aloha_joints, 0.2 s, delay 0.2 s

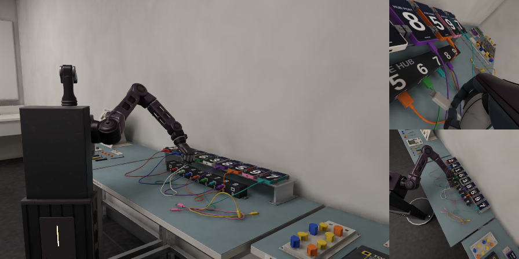R joints 124 12 121 114 12 22 -107, 230 -515 112, -3 5 -100, -69 -72 -2, 0, tips 15 32 90, 16 44 91, 6 38 53, -8 35 48, -18 34 43. Torso joints 646. Base. Camera -1364 -479 569, 98 -4 -17, -4 -100 1
[2.156, 0.215, 2.113, 1.992, 0.217, 0.379, -1.867, 0.00, 0.015, 0.032, 0.090, 0.016, 0.044, 0.091, 0.006, 0.038, 0.053, -0.008, 0.035, 0.048, -0.018, 0.034, 0.043, 0.646, 0.000, 0.000, 0.000]

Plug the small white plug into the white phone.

[1.972, 0.304, 2.100, 1.586, 0.280, 0.773, -1.679, 0.00, 0.017, 0.046, 0.081, 0.019, 0.030, 0.081, 0.006, 0.038, 0.053, -0.008, 0.035, 0.048, -0.018, 0.034, 0.043, 0.646, 0.000, 0.000, 0.000]
